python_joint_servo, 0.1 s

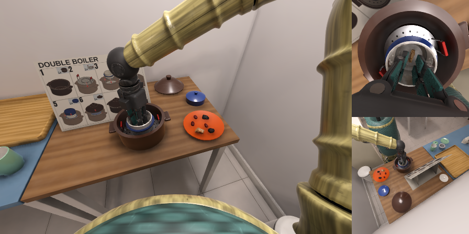R joints 138 10 63 116 -49 -60 112, 507 144 85, 0 0 -100, -48 -88 0, 21. Torso joints 412. Head -1 44. Camera 132 -1 464, 72 -1 -69, -1 -100 0
arm.servo_j([2.403, 0.176, 1.102, 2.030, -0.857, -1.055, 1.949])
arm.gripper.move(0.021)
torso.move(0.412)
head.move(-0.013, 0.767)

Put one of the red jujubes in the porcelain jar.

arm.servo_j([2.422, 0.208, 1.145, 2.006, -0.826, -1.126, 1.895])
